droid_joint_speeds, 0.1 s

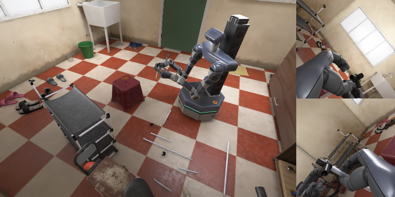R joints 10 24 -8 107 54 -52 49, 559 -54 584, 26 96 -5, 96 -26 7, 7, tips 16 34 124, 24 55 125, 7 56 125, -10 43 56, -22 42 51. L joints -23 26 21 111 47 -54 50, 539 11 633, 23 -97 8, -97 -24 -9, 32, tips 15 -23 124, 24 -70 125, 7 -70 125, -10 -40 66, -21 -39 59. Torso joints 26. Base. Camera 859 1273 1392, -11 -73 -67, -99 14 1

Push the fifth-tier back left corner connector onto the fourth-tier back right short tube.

[0.00, 0.00, 0.00, 0.00, 0.00, 0.00, 0.00, 1.00, 0.000, 0.000, 0.000, 0.000, 0.000, 0.000, 0.000, 0.000, 0.000, 0.000, 0.000, 0.000, 0.000, 0.000, 0.000, -0.17, -0.02, -0.07, -0.04, -0.24, 0.28, 0.05, 0.66, 0.000, 0.000, 0.000, 0.000, 0.000, 0.000, 0.000, 0.000, 0.000, 0.000, 0.000, 0.000, 0.000, 0.000, 0.000, 0.000, 0.000, 0.000, 0.00]
